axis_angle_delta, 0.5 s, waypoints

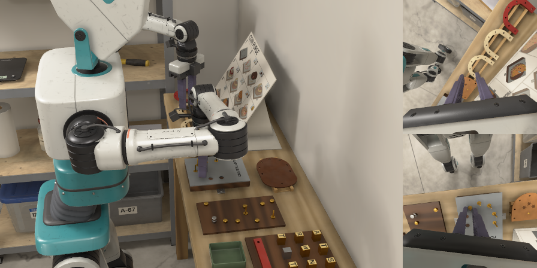R 362 12 46, 0 0 -100, 31 95 0, 17. L 366 297 126, 0 0 -100, 77 63 0, 34. Base. Camera 102 -1215 957, 17 83 -53, 98 -20 0

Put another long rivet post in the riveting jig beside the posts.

right position: 1.6 -2.9 2.7; rotation: 0.75 -0.66 0.04 0.1
left position: 0.0 0.0 0.0
base: 0.0 0.0 0.0
